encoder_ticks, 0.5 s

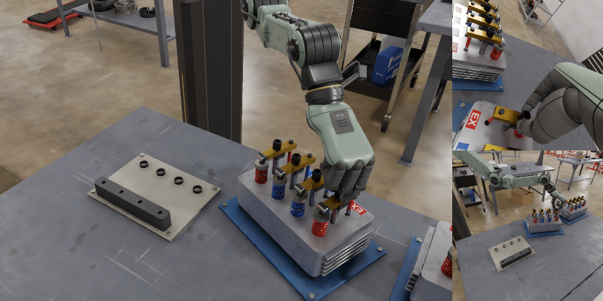R joints 20 48 55 5 -66 -10, 834 -238 193, 1 -3 -100, 98 -19 1, 3, tips 19 41 149, 22 72 150, 8 54 76, -13 52 67. Torso joints 758. Base. Camera 1205 -688 703, -69 39 -61, 50 87 -1
2274,2594,2678,2100,1299,1935,3,19,41,149,22,72,150,8,54,76,-13,52,67,758,0,0,2048

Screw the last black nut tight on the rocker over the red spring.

2239,2585,2691,1951,1287,2178,0,21,53,145,23,60,146,8,54,75,-13,52,67,758,0,0,2048
